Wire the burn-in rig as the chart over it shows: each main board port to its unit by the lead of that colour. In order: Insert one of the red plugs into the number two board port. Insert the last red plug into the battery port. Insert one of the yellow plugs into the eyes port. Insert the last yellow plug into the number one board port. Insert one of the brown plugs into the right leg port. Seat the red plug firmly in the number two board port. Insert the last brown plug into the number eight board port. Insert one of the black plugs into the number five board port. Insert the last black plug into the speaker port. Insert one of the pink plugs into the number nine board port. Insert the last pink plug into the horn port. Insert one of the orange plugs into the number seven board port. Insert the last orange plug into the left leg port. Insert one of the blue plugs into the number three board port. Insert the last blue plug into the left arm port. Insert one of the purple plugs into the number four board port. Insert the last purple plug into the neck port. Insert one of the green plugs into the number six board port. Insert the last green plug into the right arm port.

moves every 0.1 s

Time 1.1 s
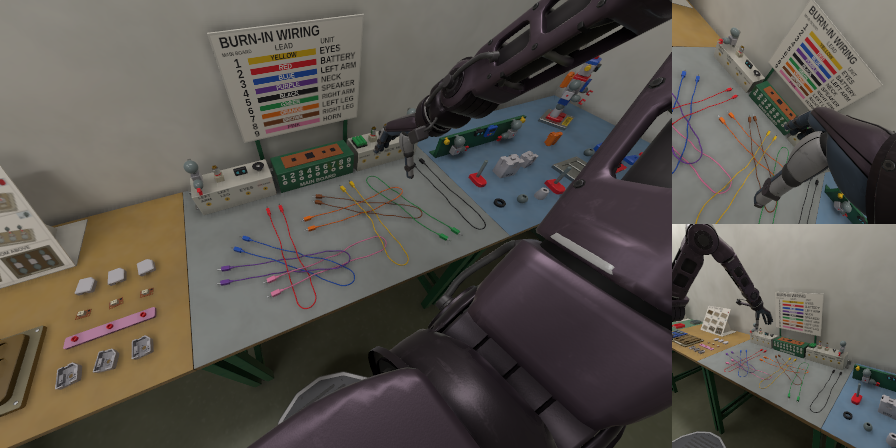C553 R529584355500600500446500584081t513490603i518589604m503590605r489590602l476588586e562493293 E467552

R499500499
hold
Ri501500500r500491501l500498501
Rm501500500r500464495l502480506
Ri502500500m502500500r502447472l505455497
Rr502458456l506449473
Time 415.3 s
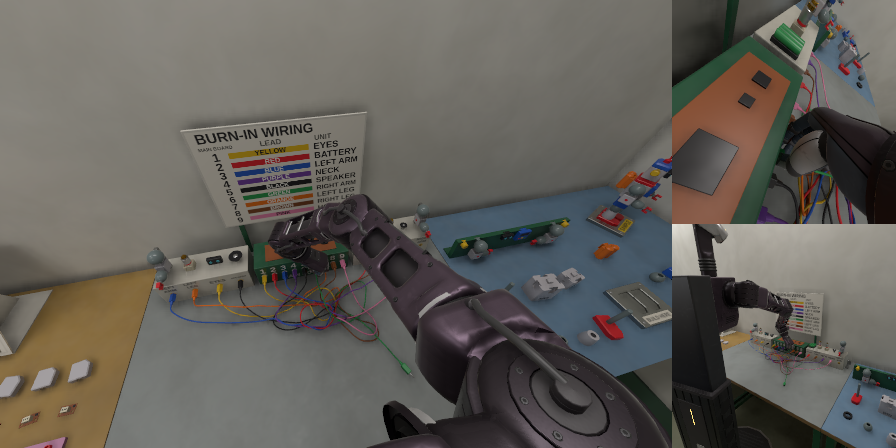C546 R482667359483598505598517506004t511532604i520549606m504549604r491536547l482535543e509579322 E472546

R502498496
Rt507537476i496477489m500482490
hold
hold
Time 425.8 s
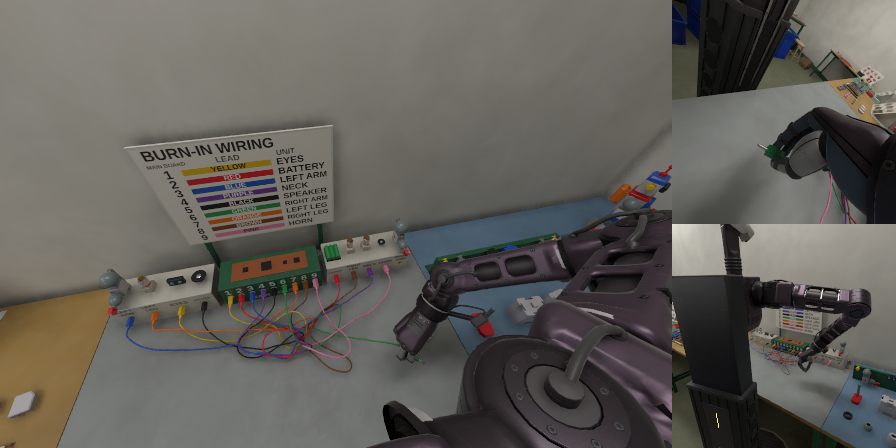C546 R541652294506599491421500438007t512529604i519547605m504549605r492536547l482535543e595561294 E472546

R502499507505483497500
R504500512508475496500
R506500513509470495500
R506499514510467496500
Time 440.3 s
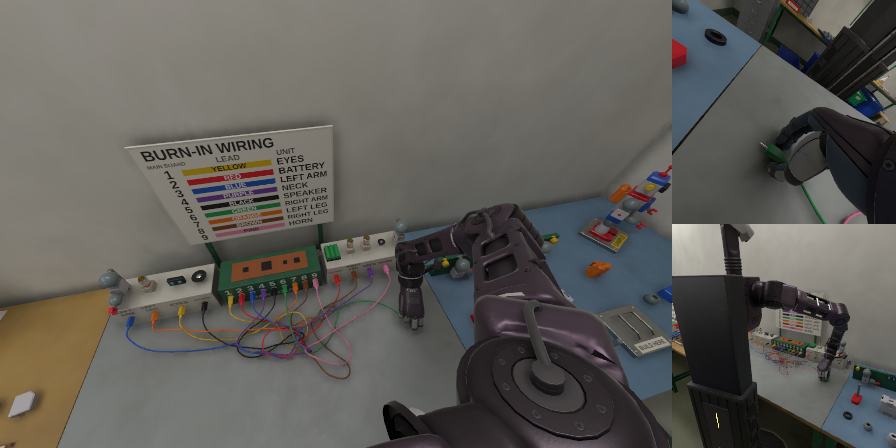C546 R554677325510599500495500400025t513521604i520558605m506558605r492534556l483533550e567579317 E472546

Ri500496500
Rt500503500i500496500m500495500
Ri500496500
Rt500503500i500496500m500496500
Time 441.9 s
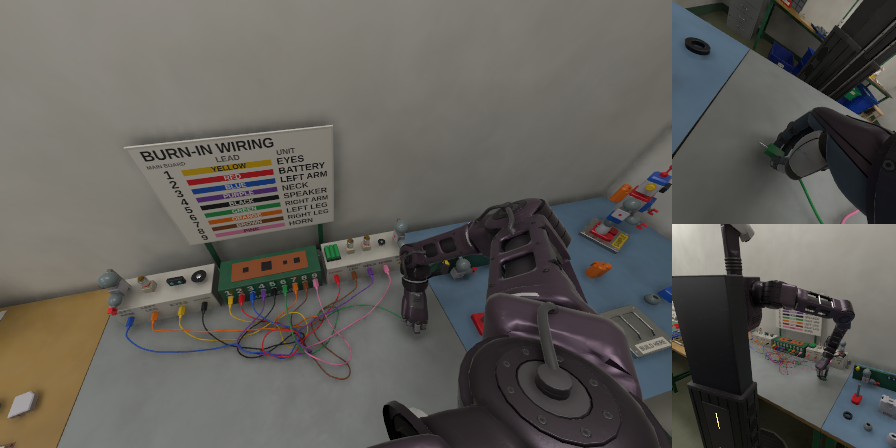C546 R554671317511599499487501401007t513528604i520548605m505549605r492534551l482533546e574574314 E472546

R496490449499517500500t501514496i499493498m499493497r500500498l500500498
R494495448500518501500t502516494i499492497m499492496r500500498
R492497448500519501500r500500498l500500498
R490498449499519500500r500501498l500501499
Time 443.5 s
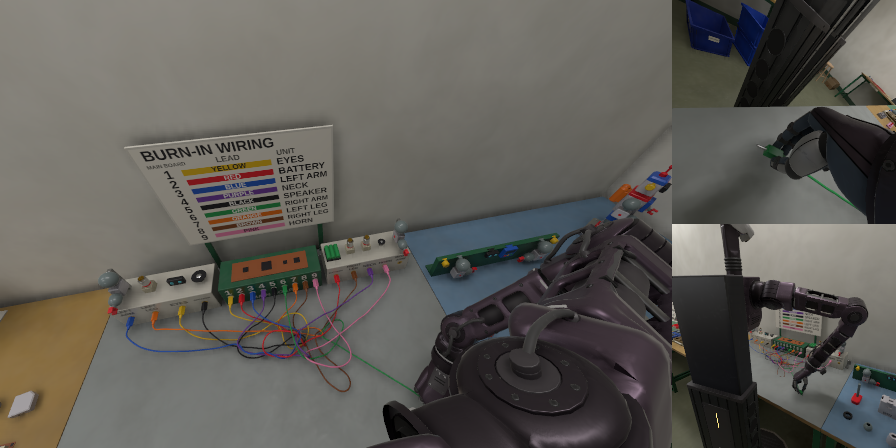C546 R552669273508599493439500420007t512528604i520547605m506548605r492536547l482535542e593569297 E472546

R512500490
R513500490m499491495
R513499489t503520492i499490496m499490495
R513499489t504522490i498489495m500489494
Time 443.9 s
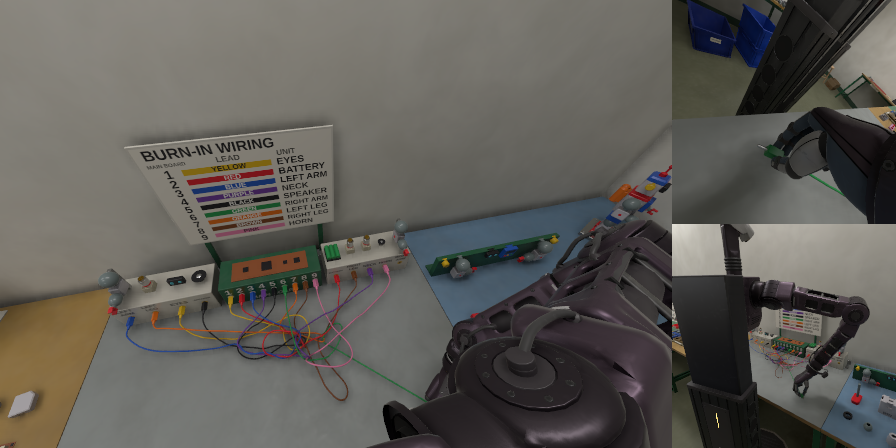C546 R557669269508599494439500420006t512529604i519547605m504548605r492536547l482535542e594567295 E472546

R512499489t504525488i498488494m500488493
R508500493t504526488i498487494m500487493
Ri498487494m499487493
Rt503518492i498491496m498491495
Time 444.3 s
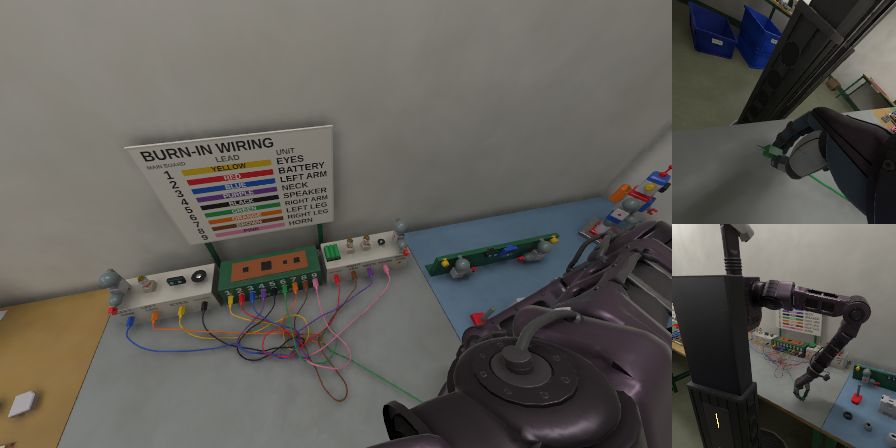C546 R561669266508599493439500420005t512529604i521546604m508548605r492536547l482535542e595566294 E472546

Rt503518493i497493497
hold
Ri498491497m499491496
hold
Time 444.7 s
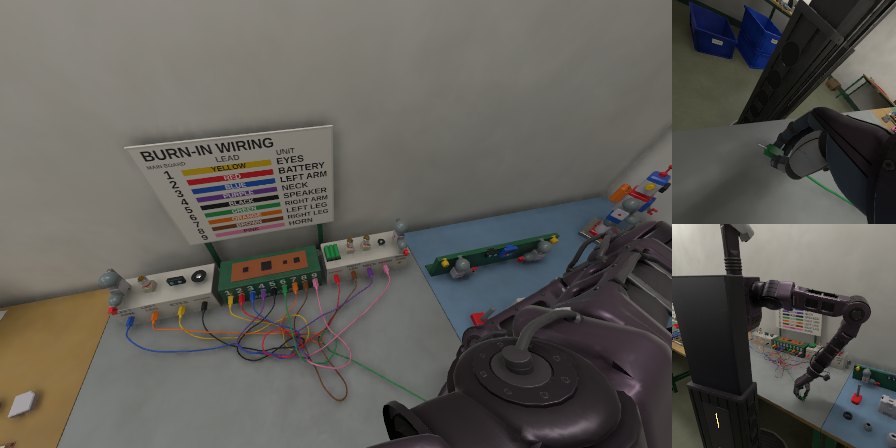C546 R561669266508599493439500420006t512529604i520548605m505548604r492536547l482535542e595566293 E472546

R500499499
R504499496
R509499492
R511500490
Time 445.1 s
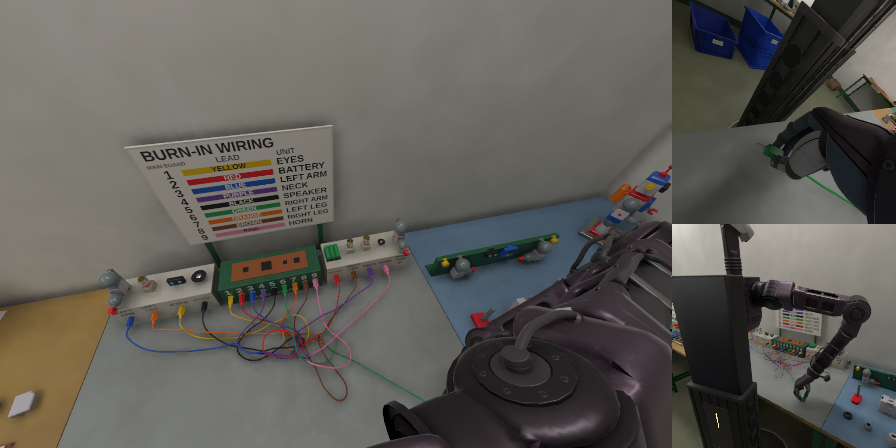C546 R562669265508599493439500420006t512529604i520547605m505548605r492536547l482535542e596565293 E472546

R511500491
R511500491
R510499492
R506499495
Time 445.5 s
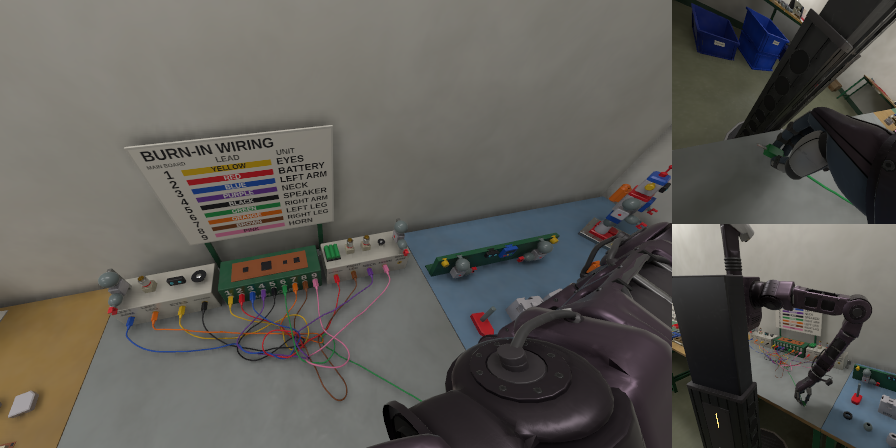C546 R567669261508599493439500420006t512529604i520547605m505548605r492536547l482535542e597564291 E472546

hold
hold
hold
hold
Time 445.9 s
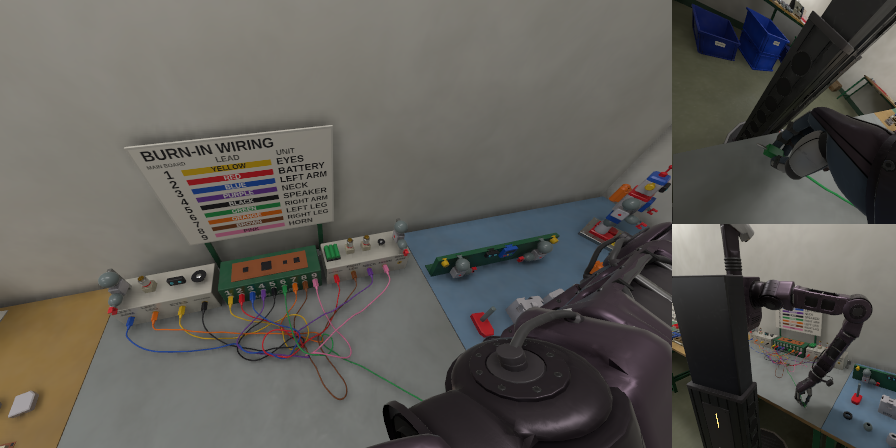C546 R568669261508599493439500420006t513529604i520547605m505548605r492536547l482535542e597564291 E472546

hold
R498500500
hold
hold
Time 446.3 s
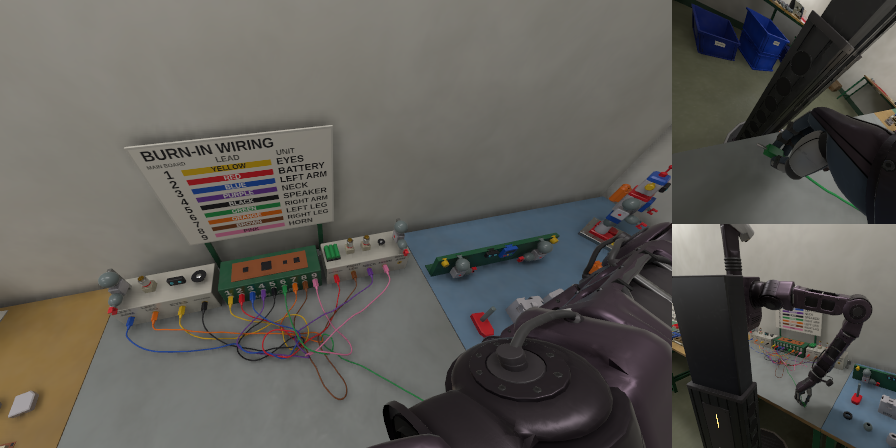C546 R567669261508599493439500420006t513529604i520547605m505548605r492536547l482535542e597564291 E472546

R497491507503492499500
R496481515506483498500
R495473524510474497500t503518493i497490496
R495471528512470497500t503519492i497489495m500491495
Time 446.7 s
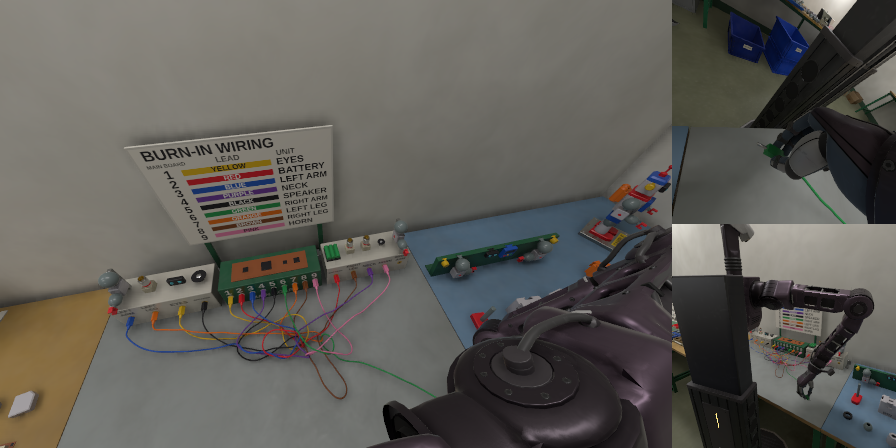C546 R566662268511599505461509408006t513529604i519547605m505547604r492536547l482535542e599560288 E472546

R495473532513467498500t503522490i497488494m500490494
R495477533513467499500t503525489i498486494m499489494
R495483532512467501500t503526488i498486494
R496488532512466502500m499489494
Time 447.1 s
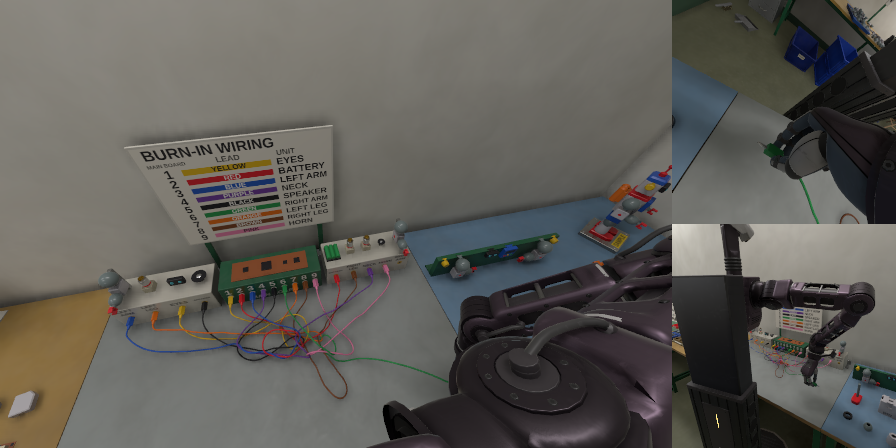C546 R565654281504597525504525403005t513529604i520548605m503547604r492536547l482535542e601556285 E472546

R497492532512466504500t503527487m501488494
R496495532512466505500
R497498533511466507500
R497499533510466507500t502525489i498487495m497489495
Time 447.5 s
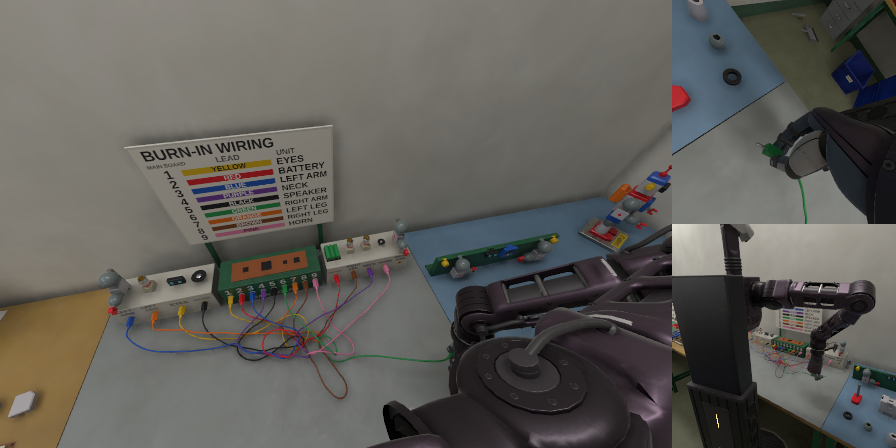C546 R563652294482591537543541420005t513529604i520547605m508547605r492536547l482535542e601554285 E472546

R498500534509466508500t502523490i498488495
R497501534508466509500t502521492i498489496m497490496
R497502536507465511500t502519492i497490496m498491495
R496504538506465511500t502522490i497488495m499489494
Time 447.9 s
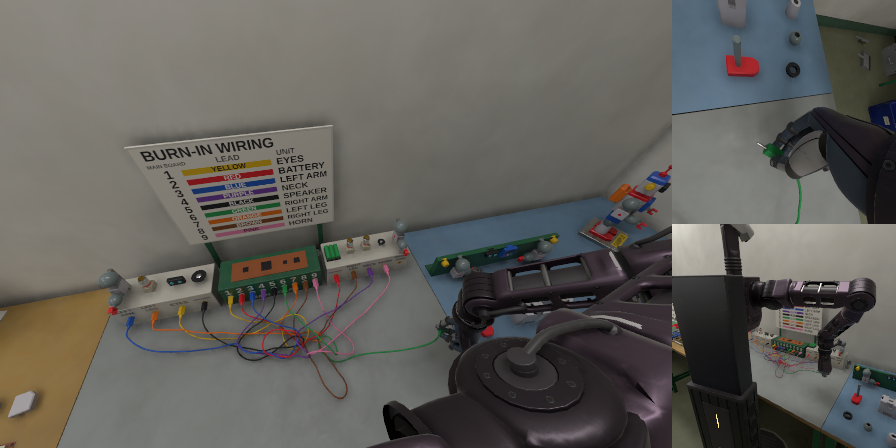C546 R562652308454583531567555451005t513529604i520547605m505547605r492536547l482535542e601553284 E472546

R496507542505465512500t503525488i496487494m499488493
R495512546503465512500t503528487i496485493m499487493
R494517553502467512500
R492522560501469510500
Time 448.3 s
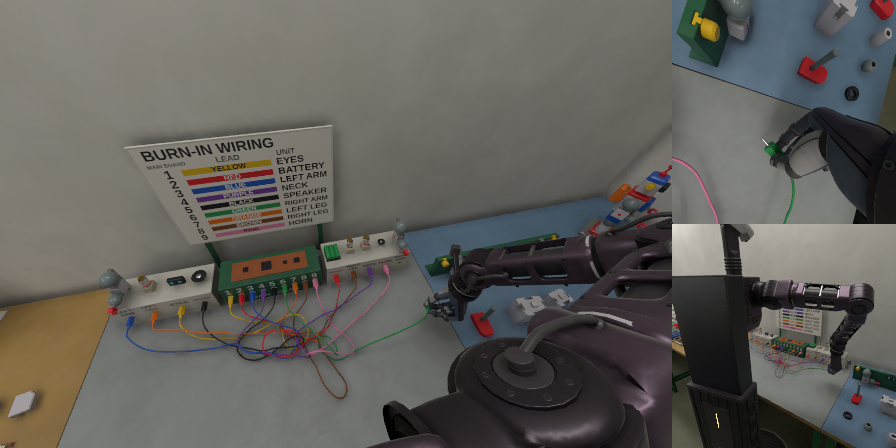C546 R560656323434575511572566481004t514530604i517549606m501544603r492536547l482535542e599557289 E472546

R489521566501475508500m503491495
R487518566501482506500
R486512559500489504500
R488506547
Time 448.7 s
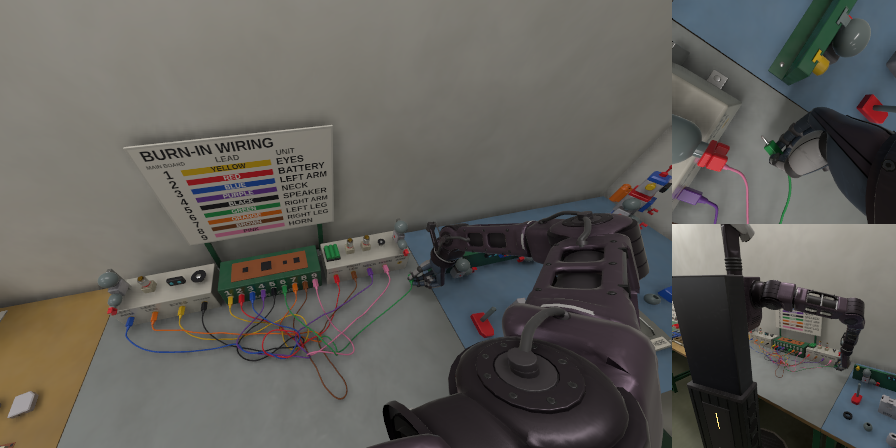C546 R556663347427568493568573500004t515530604i517549606m503544604r492536547l482535542e588570302 E472546

R492502528
R497500510501500499500
hold
hold
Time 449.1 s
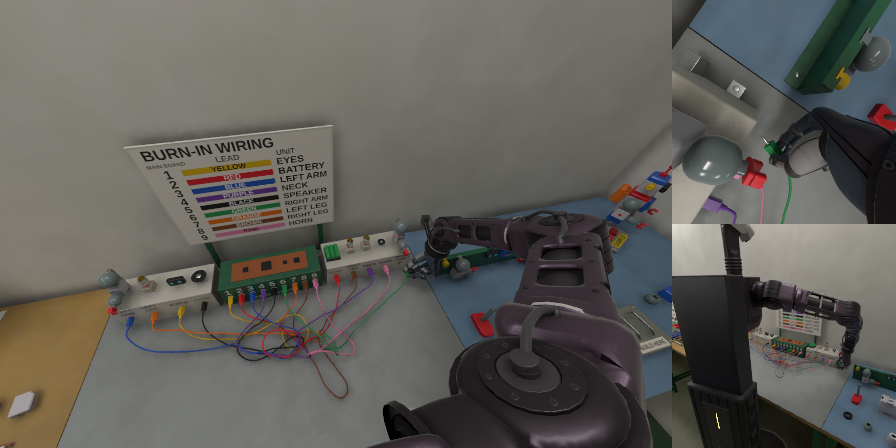C546 R554664355427568492568573501004t515530604i517549606m503544604r492536547l482535542e583574306 E472546

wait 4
R500499499
hold
hold
hold
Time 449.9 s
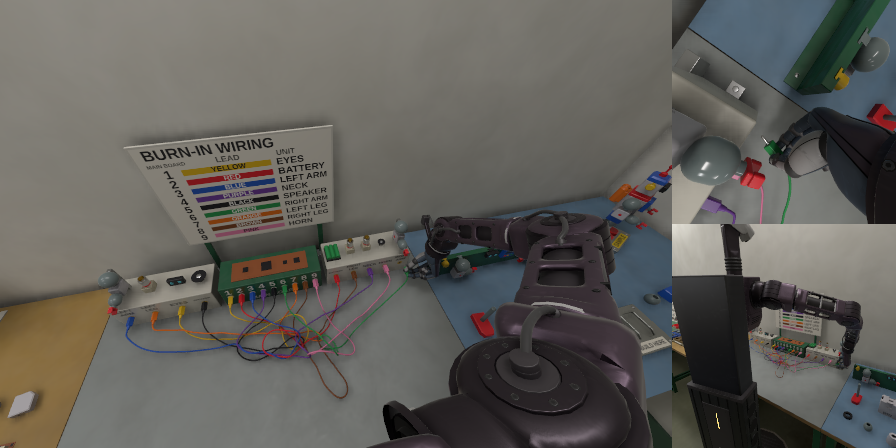C546 R554664355427568492568573501004t515530604i517549606m503544604r492536547l482535542e583574306 E472546

R499501500501495501500t501529485i499482492m501489494
R498502501501490502500
R497503501501487502500
R497503501501487502500m499487492
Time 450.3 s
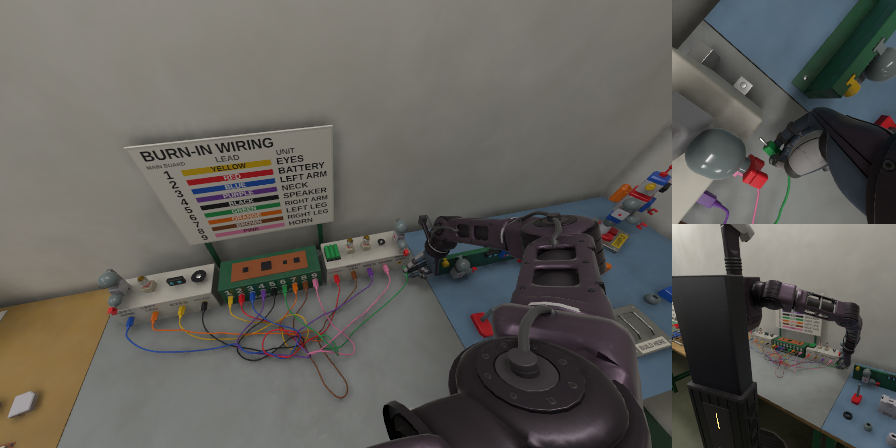C546 R554665355427567485566575509004t515530604i521548606m505545605r492536547l482535542e582575307 E472546

R497502501501489502500
R498501501501492501500t502530484
Rt502527487i496484493m498487492
Rt501522491i496487495m498490494
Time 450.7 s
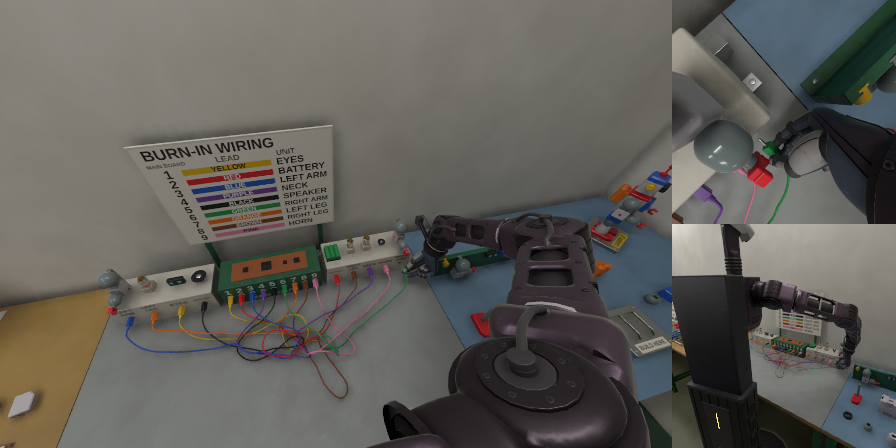C546 R553666355428566477563576517004t515530604i523548605m505545605r492536547l482535542e580577308 E472546

Rt502522491
Rt500523490m500490495
Ri497486494
hold
